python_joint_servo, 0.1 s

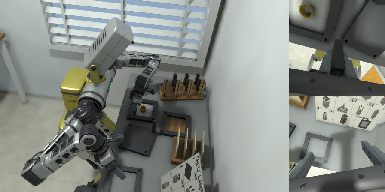R joints 110 116 -62 134 -74 100 -10, 249 -420 333, 50 0 -87, 43 -87 25, 110. L joints 71 32 -75 136 91 -100 -71, 229 74 143, -17 -5 -98, 9 -100 3, 21. Torso joints 305. Base. Camera 381 -923 1245, -7 71 -70, 99 14 5
right.servo_j([1.918, 2.032, -1.086, 2.332, -1.287, 1.749, -0.180])
right.gripper.move(0.110)
left.servo_j([1.244, 0.555, -1.318, 2.378, 1.591, -1.737, -1.248])
left.gripper.move(0.021)
torso.move(0.305)
base.move(0.000, 0.000, 0.000)

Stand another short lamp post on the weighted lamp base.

right.servo_j([1.919, 2.031, -1.082, 2.331, -1.285, 1.751, -0.180])
left.servo_j([1.235, 0.383, -1.448, 2.310, 1.499, -1.730, -1.354])
left.gripper.move(0.000)
torso.move(0.304)
